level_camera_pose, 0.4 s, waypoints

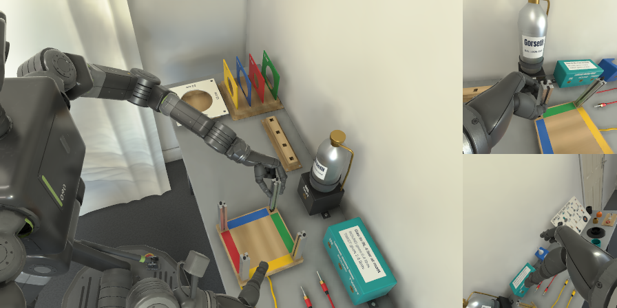R 91 659 208, 64 48 60, 69 -1 -73, 96, tips 15 -12 123, 21 106 124, 4 106 125, -13 107 122, -28 104 102. L 120 1002 606, 27 74 -62, -92 1 -38, 15, tips 15 -32 124, 24 -62 126, 6 -62 125, -10 -43 56, -21 -39 53. Base. Camera 1130, 0 80 59, 100 0 0
R523665302564548560569499427096t500500500i500500500m500500500r500500500l500500500 L530750401527574438408501462015t500500500i500500500m500500500r500500500l500500500 B500500500

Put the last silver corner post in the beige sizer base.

L530754401527574438408501462000t501486495i499508498m500506497r500501500l501500500
